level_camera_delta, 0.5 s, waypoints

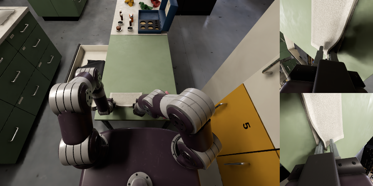R -2 868 408, 0 81 59, 0 -59 81, 24. L -217 869 415, -4 81 59, -1 59 -81, 23. Base. Head 0 60. Camera 1022, 0 87 50, 100 0 0

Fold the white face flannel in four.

R501475472473500500509 L499476473473500498509 B500500500
